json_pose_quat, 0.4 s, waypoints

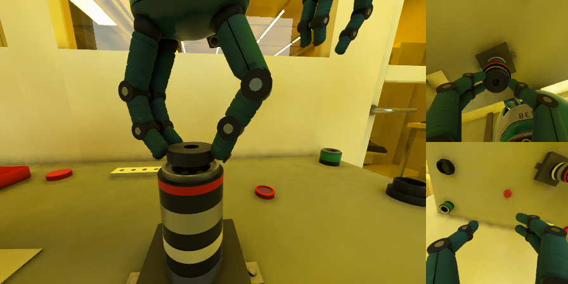R 361 -329 309, 24 0 -97, 0 100 0, 64, tips 0 -41 146, 12 40 146, -12 40 147. L 313 -72 166, -1 1 -100, -70 -71 0, 37, tips 0 27 145, 12 -27 146, -12 -27 146. Base. Camera 191 -38 193, 89 -39 -22, -40 -91 0
{"right": {"position": [0.361, -0.329, 0.309], "rotation": [0.123, 0.000, 0.992, 0.000], "gripper": 0.064, "thumb": [0.000, -0.041, 0.146], "index": [0.012, 0.040, 0.146], "middle": [-0.012, 0.040, 0.147]}, "left": {"position": [0.313, -0.072, 0.166], "rotation": [0.002, -0.925, 0.381, 0.006], "gripper": 0.037, "thumb": [0.000, 0.027, 0.145], "index": [0.012, -0.027, 0.146], "middle": [-0.012, -0.027, 0.146]}, "base": [0.000, 0.000, 0.000]}

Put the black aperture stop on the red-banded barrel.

{"right": {"position": [0.361, -0.328, 0.309], "gripper": 0.065, "index": [0.012, 0.040, 0.147]}, "left": {"position": [0.312, -0.071, 0.157], "rotation": [0.001, -0.924, 0.381, 0.004], "gripper": 0.022, "thumb": [0.000, 0.023, 0.144], "index": [0.012, -0.024, 0.145], "middle": [-0.012, -0.024, 0.145]}}
